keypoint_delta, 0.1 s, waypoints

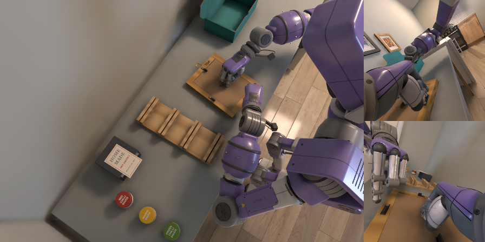R 172 957 515, -21 89 -40, -81 -39 -43, 0, tips 21 44 80, 17 49 125, 6 44 74, -10 40 66. L 262 932 454, 8 90 42, -17 43 -89, 0, tips 21 -44 80, 17 -48 125, 6 -43 74, -10 -40 66. Base. Camera 1806, -2 94 35, 100 2 0

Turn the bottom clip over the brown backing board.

R499517499505502502505503502t501501501i500499500m500500500r500500500 L498502502500500500500500500t501500500i500500500m500500500r500500500 B500500500
